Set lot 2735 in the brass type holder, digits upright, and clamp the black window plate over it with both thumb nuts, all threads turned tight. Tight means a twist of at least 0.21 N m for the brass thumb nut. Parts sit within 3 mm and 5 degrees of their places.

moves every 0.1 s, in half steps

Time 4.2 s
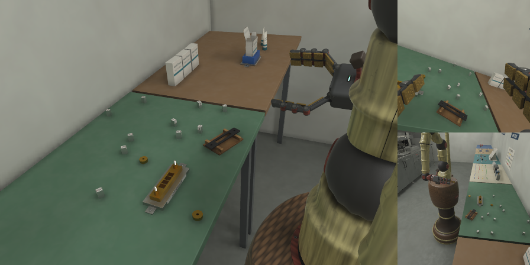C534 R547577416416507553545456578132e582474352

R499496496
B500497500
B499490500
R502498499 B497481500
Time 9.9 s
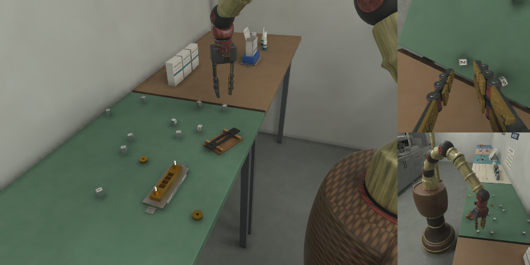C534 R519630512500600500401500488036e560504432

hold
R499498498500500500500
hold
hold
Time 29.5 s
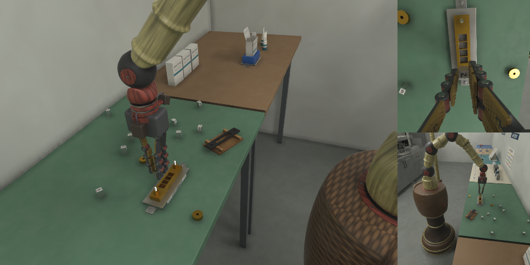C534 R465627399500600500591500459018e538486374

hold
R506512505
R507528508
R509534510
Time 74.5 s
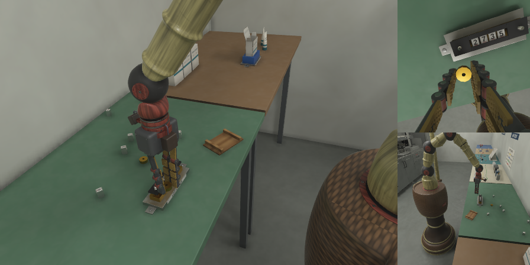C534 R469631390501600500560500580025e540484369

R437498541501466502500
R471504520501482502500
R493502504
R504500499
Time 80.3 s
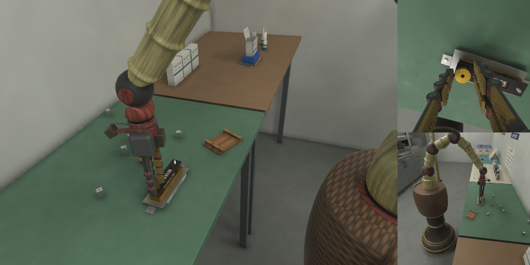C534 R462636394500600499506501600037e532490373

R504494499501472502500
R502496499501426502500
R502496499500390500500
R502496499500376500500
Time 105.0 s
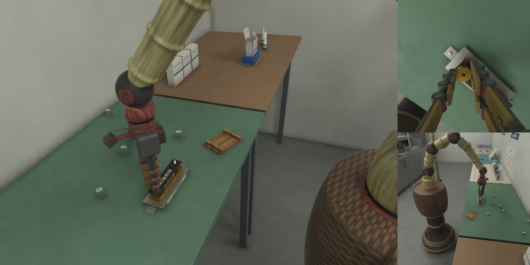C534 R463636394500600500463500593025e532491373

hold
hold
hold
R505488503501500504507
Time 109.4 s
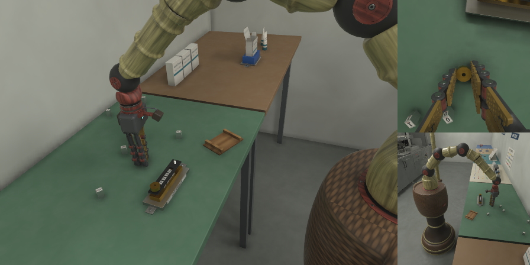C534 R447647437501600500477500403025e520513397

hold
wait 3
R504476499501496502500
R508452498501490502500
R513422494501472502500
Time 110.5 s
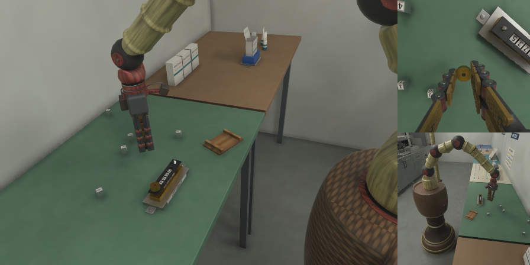C534 R453630433500600500534500406025e528500392

R539492477500394500500
R541496477500392500500
R543494476500392500500
R545496476500392500500
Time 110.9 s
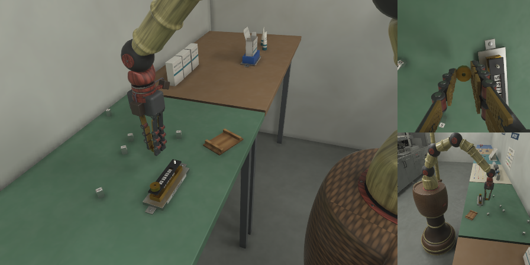C534 R461630428500600500589500455025e532495389

R543494476500392500500
R543496476500392500500
R541496477500392500500
R539498477500396500500
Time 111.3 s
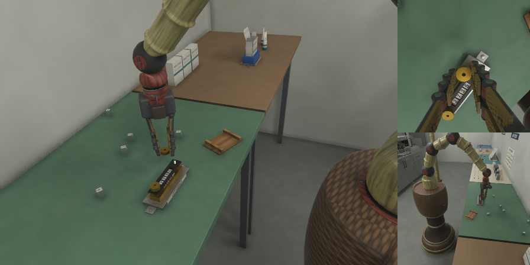C534 R469630423500600500596500529025e537490386

R538498480500402500500
R532502482498422501500
R524504488498442501500
R515508493500466500500
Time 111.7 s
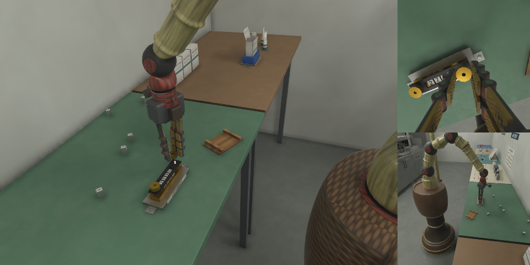C534 R474631420500600500569500572025e540488385

R508506498500484500500
R504502499500494500500
hold
hold
hold
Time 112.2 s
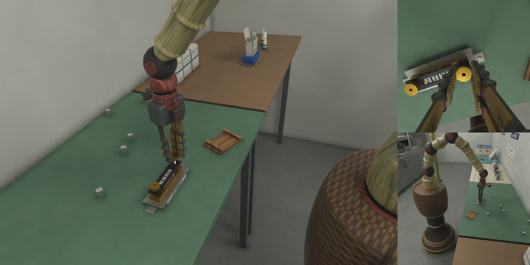C534 R474632420500600500566500575025e540489385

R504498499
R505502496
hold
R504500499
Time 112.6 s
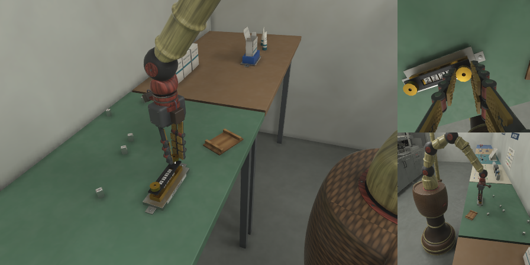C534 R475633420500600500566500575025e540489385

R503500501
R503504501
R502504499
R502502499
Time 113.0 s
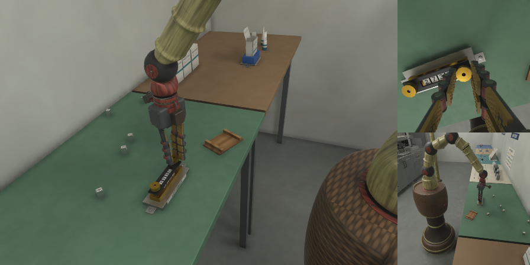C534 R474634420500600500566500575025e539489385

R502500499
hold
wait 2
R504498499
R504502499
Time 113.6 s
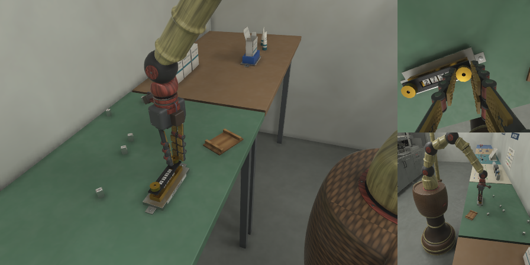C534 R474635420500600500566500575025e539490385

R502504499
R502502499500508500500
R502504499500546500500
R502504499500588500500
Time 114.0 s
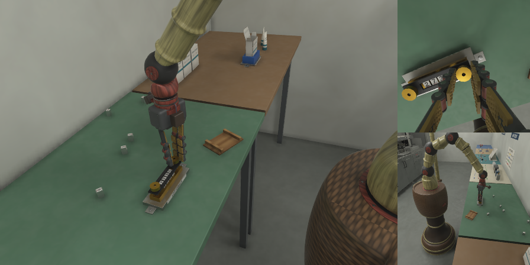C534 R475635420500600500575500567025e539490385

R502504499500614500500
R501504497500620500500
R501502497500620500500
R501502497500618500500
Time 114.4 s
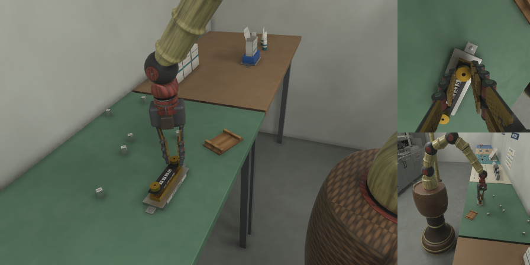C534 R474635420500600501600500492025e539490385

R502502499500618500500
R500502500498620501500
R500502500498620501500
R500502500498620501500
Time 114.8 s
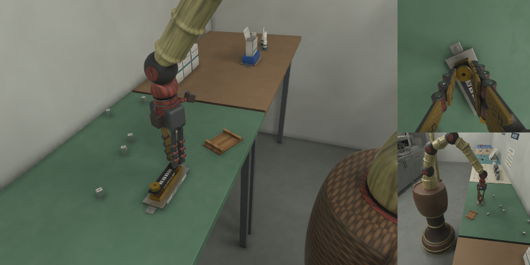C534 R474635420500600501562500422025e538490385

R500502500500620500500
R500502500498620501500
R500502500498620501500
R500502500498620501500
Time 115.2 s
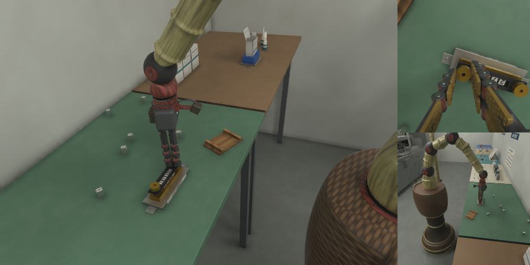C534 R474635420500600500484500401025e538490385

R500502500500620500500
R502502499500620500500
R502502499500620500500
R503502501499620503500
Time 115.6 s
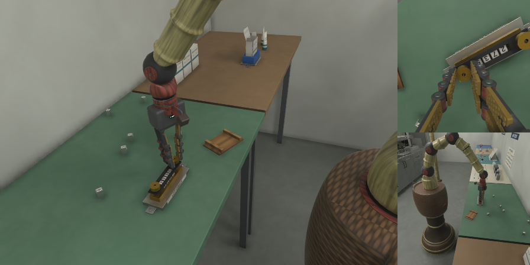C534 R474635420501600500422501437025e538491386

R502502499501620502500
R502502499500620500500
R502500499500620500500
R502500499498620501500
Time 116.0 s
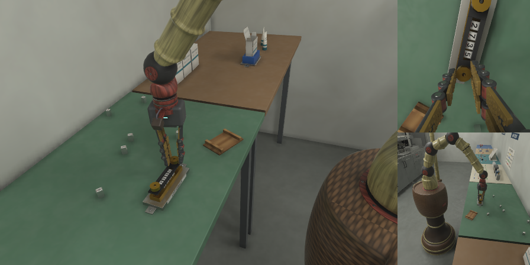C534 R474636420501600500403501525025e538490386

R502500499501618502500
R502500499500618500500
R502500499500620500500
R502500499500620500500
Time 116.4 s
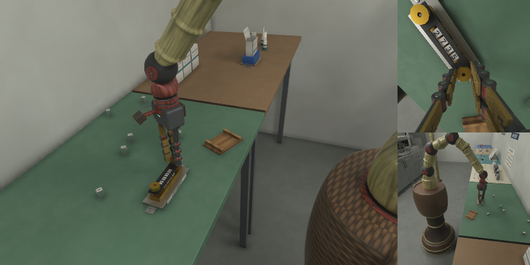C534 R475636420500600500453501588025e538490386

R502500499500620500500
R502500499500612500500
R502500499500574500500
hold
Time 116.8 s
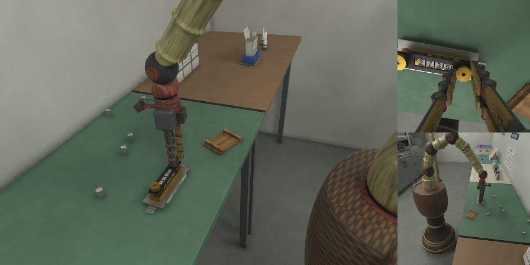C534 R475636420500600500522500597025e538490386

R502500499500506500500
hold
hold
R502500499500502500512
hold
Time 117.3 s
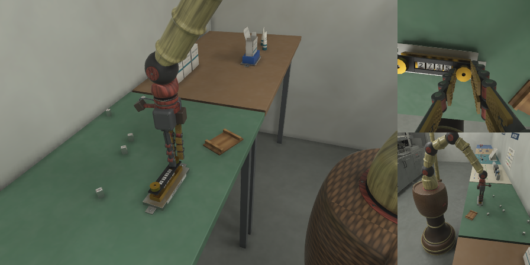C534 R475636420500600500525500597025e538490386

hold
hold
hold
hold
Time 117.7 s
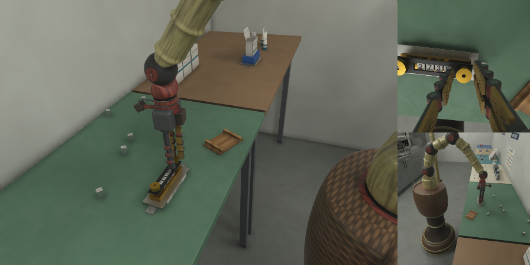C534 R474636420500600500526500597038e538490386

hold
hold
R504496501501492502500
R502496499501450502500
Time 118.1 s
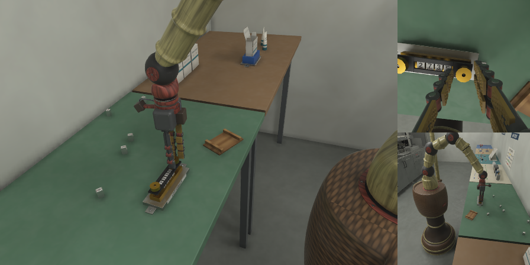C534 R475636420500600500521500598038e539490386

R500496500500404500500
R500496500500380500500
R502498499500374500500
R504496499501374502500
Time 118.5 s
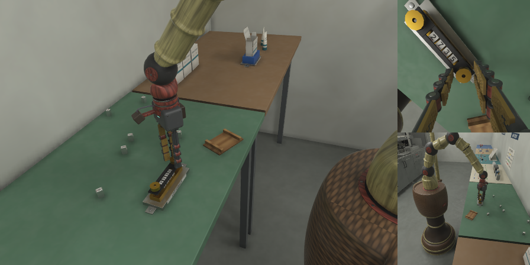C534 R474636420500600500442500581038e538490386

R504496499501374502500
R503494501501374502500
R503496501500374500500
R503496501500374500500
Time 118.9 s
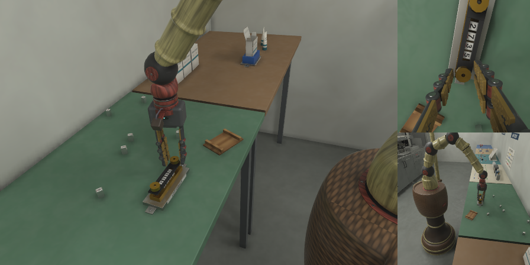C534 R474636420500600500401500517038e538490385

R502498499500374500500
R502496499501374502500
R504496499501374502500
R504496501500374500500
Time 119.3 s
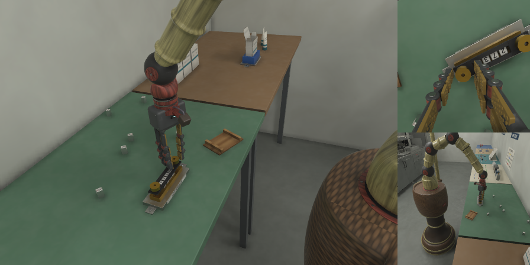C534 R474636420500600500432500427038e539490385

R504496501500374500500
R502496499500374500500
R502496499501374502500
R502496499501374502500
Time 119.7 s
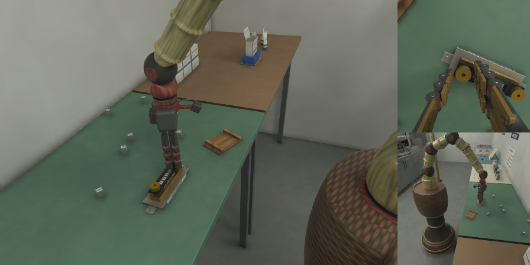C534 R474636420500600500514500401038e538490385

R503496501501376502500
R503496501500376500500
R502496499500374500500
R502496499501374502500
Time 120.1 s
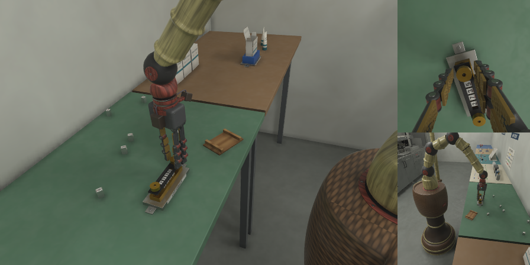C534 R474636420501600500585500448038e538490385

R502496499501374502500
R504496501501374502500
R504496499501374502500
R504496499501374502500
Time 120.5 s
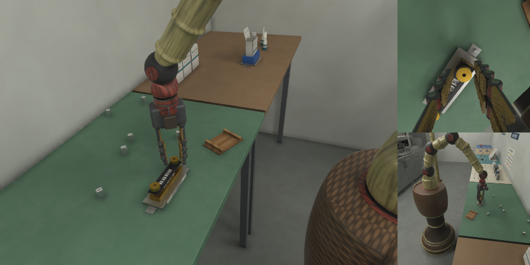C534 R474636420500600500594500533038e539490385

R502496499500382500483
R502496499500424500500
R503496501500468500500
hold
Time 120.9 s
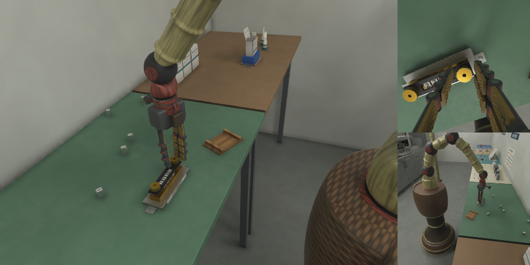C534 R474635420500600500570500572036e539490385

hold
hold
hold
hold
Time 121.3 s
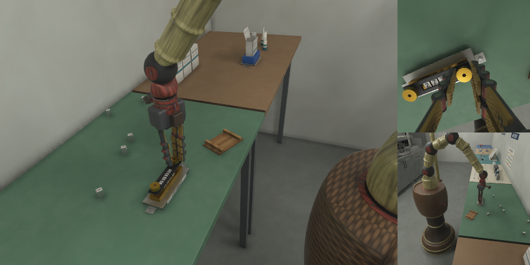C534 R474635420500600500570500571026e539490385

R504496499500508500492
R504496499500550500500
R504496499500594500500
R504496499500620500500
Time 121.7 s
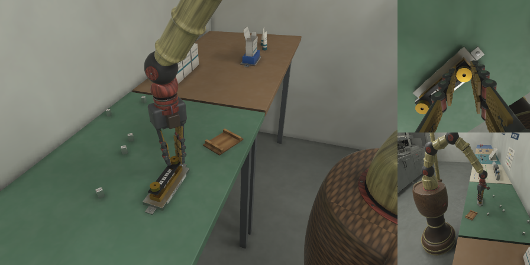C534 R474635420500600500593500535025e539490385

R504496499500626500500
R504496499499626498504
R504496499499626498500
R502496499500626500500
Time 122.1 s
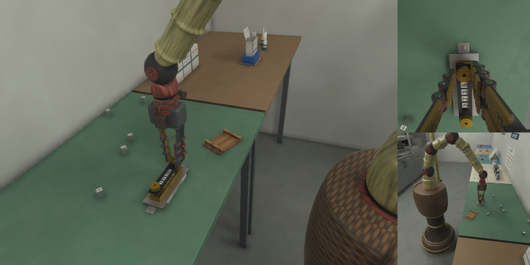C534 R474635420500600501587500450025e539490385

R501496497498626501500
R501496497498626501500
R501496497498626501500
R501496497498626501500
